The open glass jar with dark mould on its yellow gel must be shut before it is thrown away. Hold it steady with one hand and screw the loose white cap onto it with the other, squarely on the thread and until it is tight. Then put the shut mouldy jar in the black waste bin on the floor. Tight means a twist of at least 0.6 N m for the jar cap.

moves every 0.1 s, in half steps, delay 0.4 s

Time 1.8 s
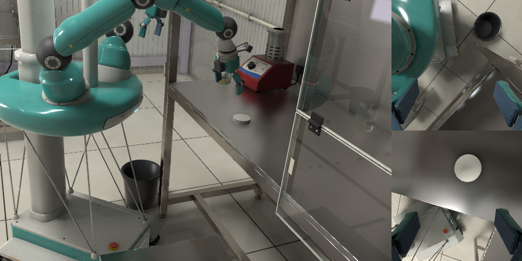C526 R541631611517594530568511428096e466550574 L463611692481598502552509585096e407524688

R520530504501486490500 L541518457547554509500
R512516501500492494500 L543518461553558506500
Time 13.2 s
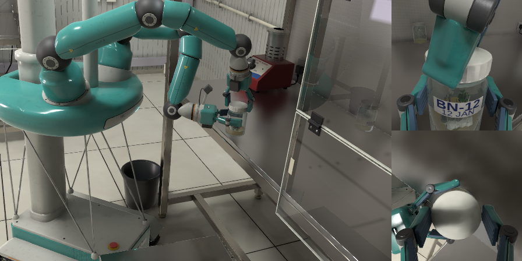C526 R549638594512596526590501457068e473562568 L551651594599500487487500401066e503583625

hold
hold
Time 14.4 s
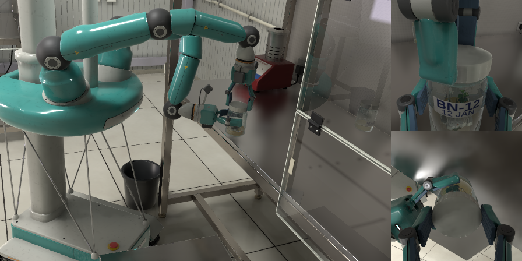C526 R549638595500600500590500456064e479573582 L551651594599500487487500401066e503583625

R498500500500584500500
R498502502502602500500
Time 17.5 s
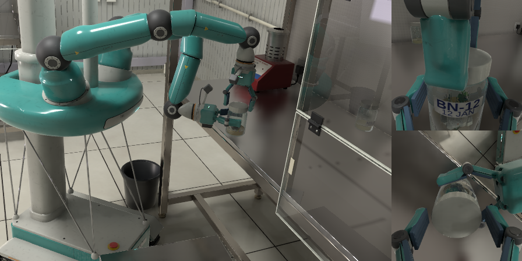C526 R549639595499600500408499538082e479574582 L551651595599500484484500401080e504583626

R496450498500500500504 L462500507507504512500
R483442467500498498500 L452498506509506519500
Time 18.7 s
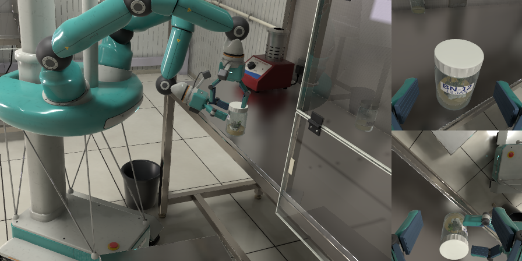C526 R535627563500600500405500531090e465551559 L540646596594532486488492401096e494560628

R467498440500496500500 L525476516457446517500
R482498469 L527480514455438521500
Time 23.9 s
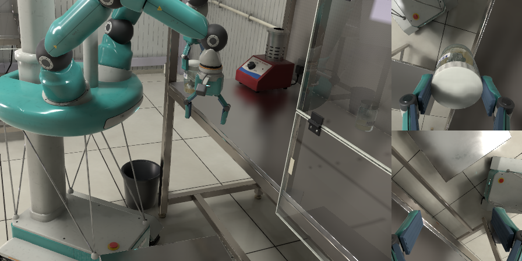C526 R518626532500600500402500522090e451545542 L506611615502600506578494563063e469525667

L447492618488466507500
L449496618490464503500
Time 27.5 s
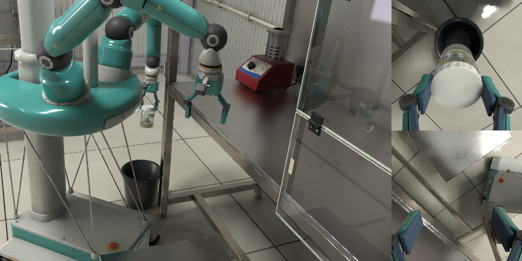C526 R518626532500600500402500522090e451545542 L459718758496598482404501527063e458591750

hold
L500498500
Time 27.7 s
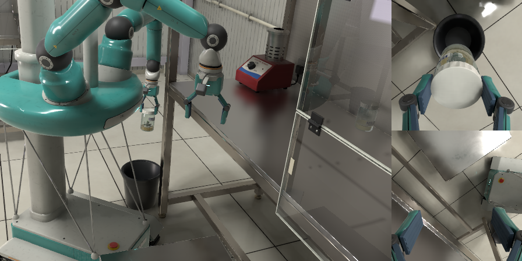C526 R518626532500600500402500522090e451545542 L459722759496598483403500525063e458595751

R498504500 L500504500
R498514500e500516500 L500514500e500516500
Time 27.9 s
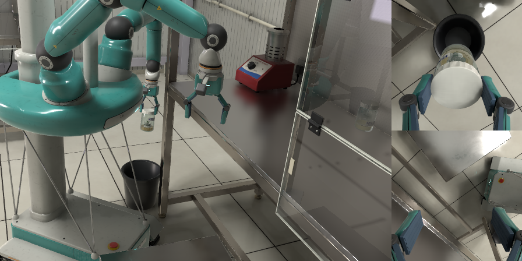C526 R518626532500600500402500522090e451545542 L459722759496598483403500525063e458595751

R500526500e500532500 L500524500e500526500
R500536500e500542500 L500534498e500536500
R500544500e502544500 L500542500e500544500
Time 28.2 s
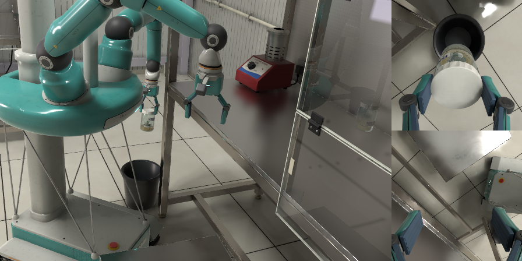C526 R518626532500600500402500522090e451545542 L459722759496598483403500525063e458595751

R498550500e504546498 L498550500e500552500
R500548500e502544498 L498548500e500550500
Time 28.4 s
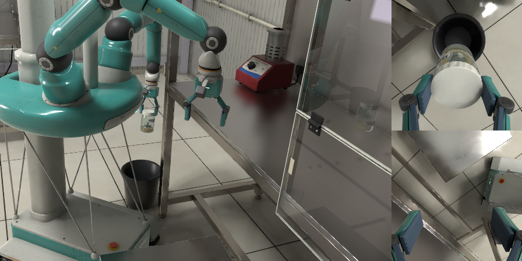C526 R518629532500600500402500522090e451546542 L459725759496598483403500525063e458597751

R500540500e502542500 L500538500e500540500
R500536500e500540500 L500534500e500536500
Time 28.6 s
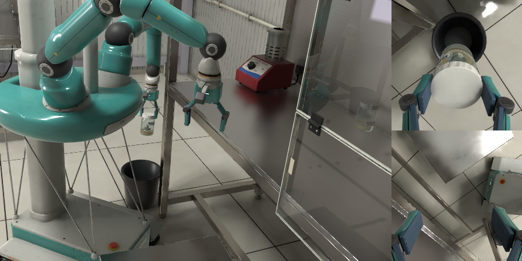C526 R518634532500600500402500522090e451550542 L459729759496598483403500525063e458601751

R498538500e500540500 L500536500e500538500
R498536500e500540500 L500536500e500540500
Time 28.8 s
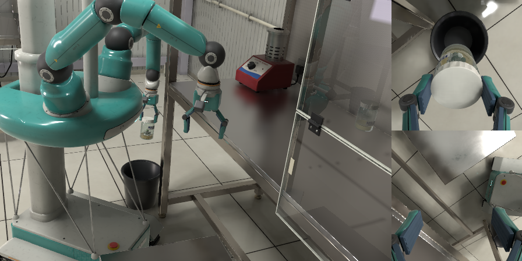C526 R518638532500600500402500522090e451555542 L459734759496598483403500525063e458607751

R500538500e500542500 L500536500e500540500
R500538500e500542500 L500538500e500540500
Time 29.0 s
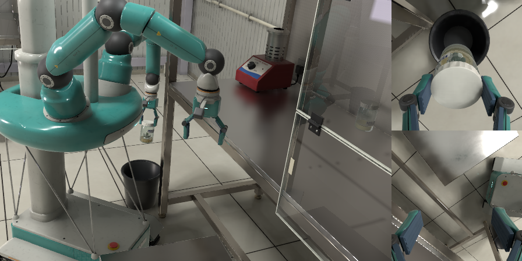C526 R518644532500600500402500522090e451560542 L459740759496598483403500525063e458611751

R500540500e500542500 L500538500e500542500
R500538500e500542500 L500538500e500540500
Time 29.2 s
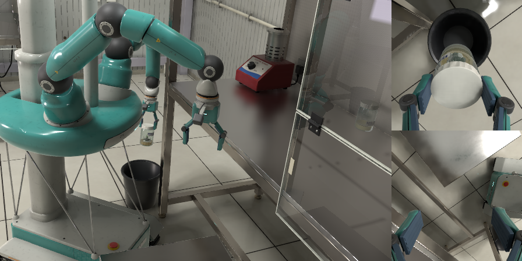C526 R518648532500600500402500522090e451564542 L459744759496598483403500525063e458616751

R500540500e500542500 L498538500e500542500
R498538500e500542500 L498536500e500538500
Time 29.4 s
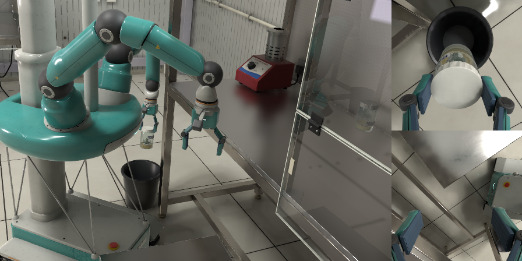C526 R518653532500600500402500522090e451569542 L459748759496598483403500525063e458620751

R498538500e500542500 L500536500e500540500
R500538500e500542500 L500538500e500540500
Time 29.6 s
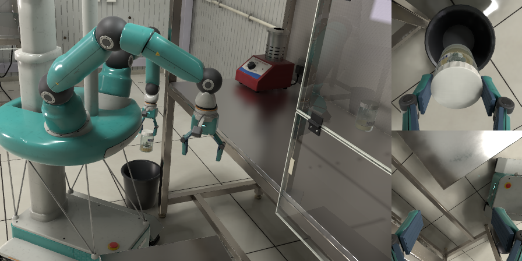C526 R518657532500600500402500522090e451573542 L459753759496598483403500525063e458625751

R500538500e500542500 L500536500e500540500
R500530500e498540500 L500530500e500532500
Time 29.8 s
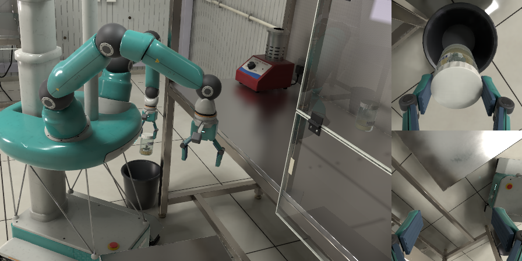C526 R518662532500600500402500522090e451578542 L459758759496598483403500525063e458629751

R498520500e498530502 L500518500e500522500
L500506500
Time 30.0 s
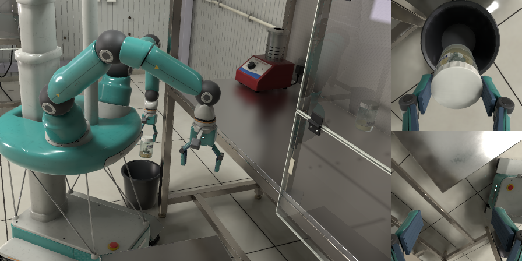C526 R518666532500600500402500522090e451583542 L459762759496598483403500525063e458634751

hold
hold
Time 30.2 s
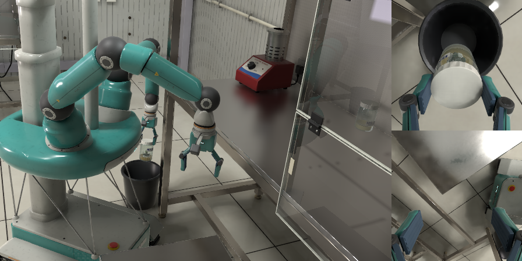C526 R518671532500600500402500522090e451587542 L459766759496598483403500525063e458638751

hold
hold
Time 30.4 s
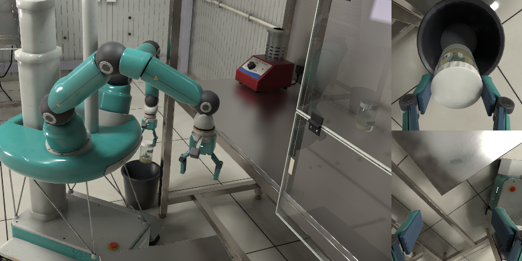C526 R518673532500600500402500522090e451591542 L459768759496598483403500525063e458641751

L498522500
L496550498
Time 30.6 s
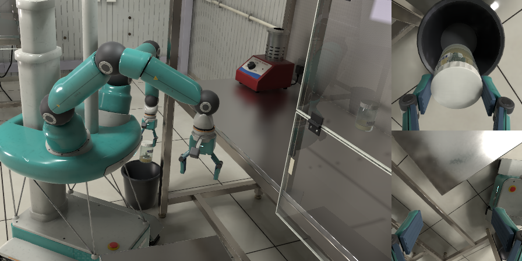C526 R518672532500600500402500522090e450591542 L459768759496598483403500525063e458641751

L494576496502502500500
L494590496
L494600494
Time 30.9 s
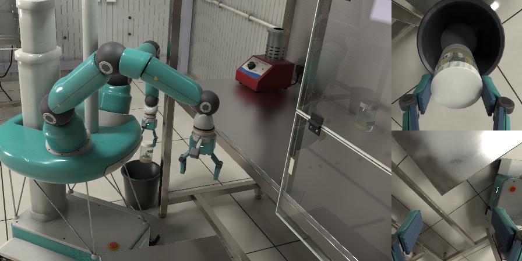C526 R518672532500600500402500522090e451591542 L459768759496598483403500525063e458641751

L494604494504500500500
L494604494506500498500
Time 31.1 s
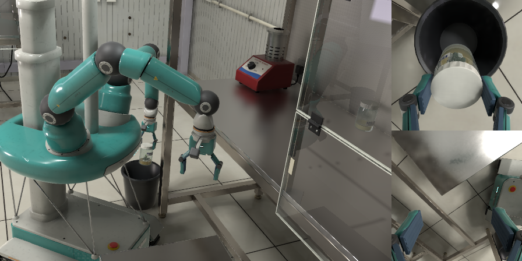C526 R518672532500600500402500522090e451591542 L458774759496598482403500525063e458646751

L493602492508500497500
L493600488510500497500
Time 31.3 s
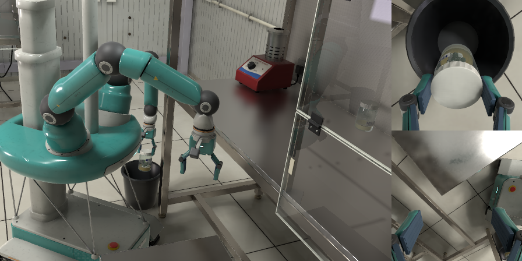C526 R518672532500600500402500522090e451591542 L458784758496598483403500526063e457656751

L497594486512500497500
L499578488512500497500
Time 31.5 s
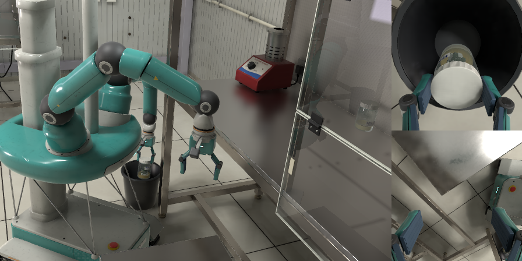C526 R518672532500600500402500522090e451591542 L457795758496599484403500525063e456668749

L499556492510500497500
L498536496
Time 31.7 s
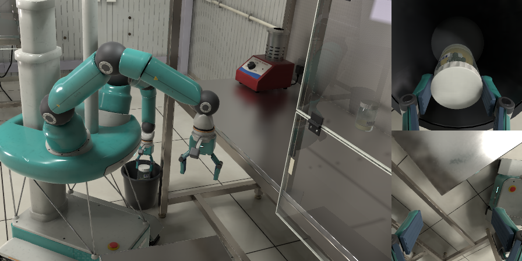C526 R518672532500600500402500522090e451591542 L456807757497599486403500526063e455680745

L498522496504500498500
L500510498504500500500
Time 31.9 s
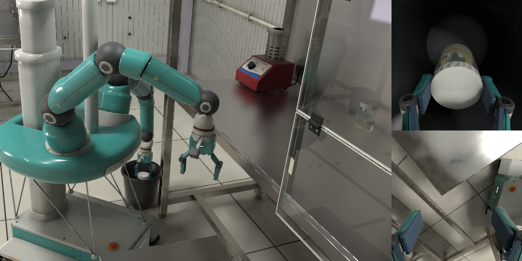C526 R518672532500600500402500522090e451591542 L456818755497599490403500526063e453691740

hold
hold
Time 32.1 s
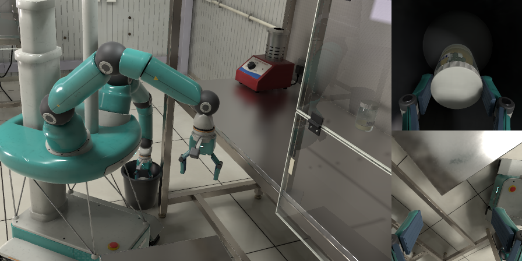C526 R518672532500600500402500522090e451591542 L456825754498600494403500526063e452698735

R500498500
L500496500
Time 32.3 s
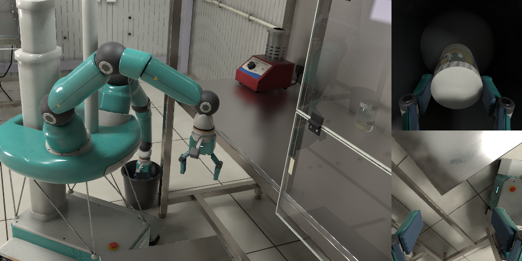C526 R518672532500600500402500522090e451591542 L455828754499600495403500526063e451702732

hold
hold
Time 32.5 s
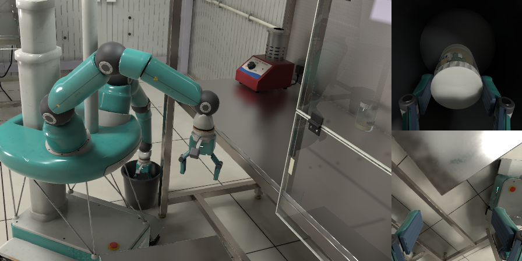C526 R518672532500600500402500522090e451591542 L456828754499600496403500526063e451702732

hold
L500498500500500500517
hold
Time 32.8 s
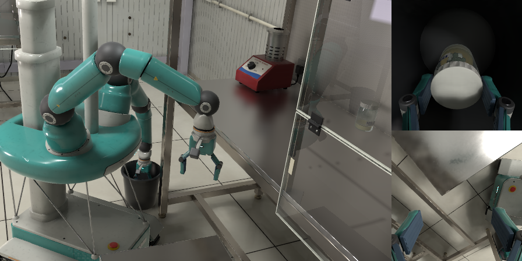C526 R518673532500600500402500522090e451591542 L456828754499600496403500526063e451702732

hold
hold
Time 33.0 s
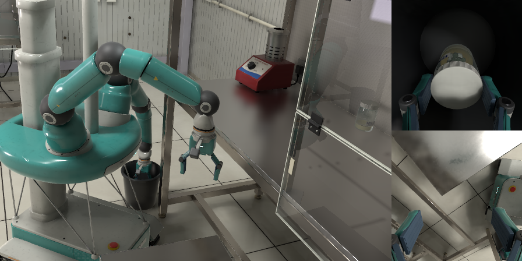C526 R518673532500600500402500522090e451591542 L456828754499600496403500526063e451702732

L500496500
L500480502498500500500
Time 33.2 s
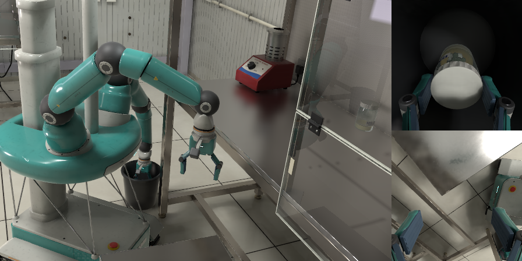C526 R518672532500600500402500522090e451591542 L456828754499600496403500526066e451702732

L500458506494500500500
L501430510492500501500
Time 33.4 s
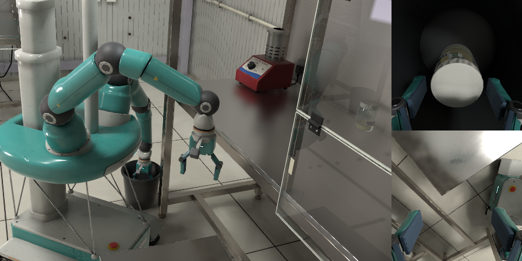C526 R518672532500600500402500522090e451591542 L456828754499600496403500526081e451702732

L503408510490500503500
L503394512488500503500
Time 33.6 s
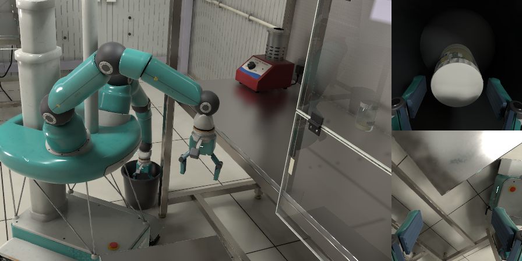C526 R518673532500600500402500522090e451591542 L456827754499600496403500526080e451701733

L503392508488500503500
L500394504490500503500
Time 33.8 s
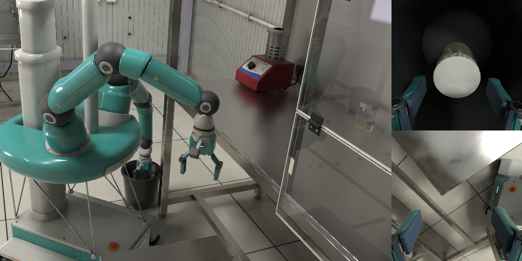C526 R518673532500600500402500522090e451591542 L456822755499600494403500526080e452697736

L500398502492500503500
L498416500
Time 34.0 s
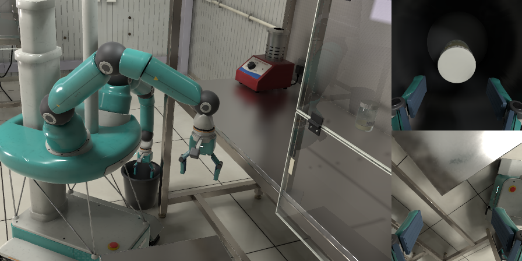C526 R518673532500600500402500522090e451591542 L456811756498600490403500526080e454686742

L498438498496500500500
L500466498
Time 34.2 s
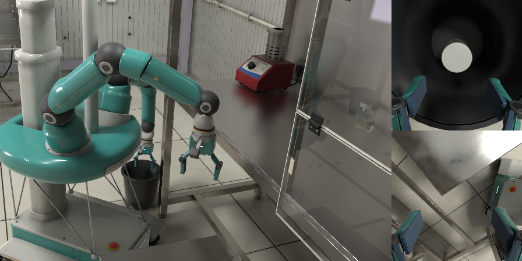C526 R518673532500600500402500522090e451591542 L456800757497599487403500526080e455675747

hold
L500498498
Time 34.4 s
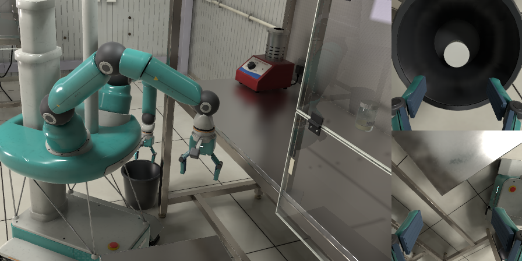C526 R518673532500600500402500522090e451591542 L456789757496599485403500525080e456664750

hold
hold
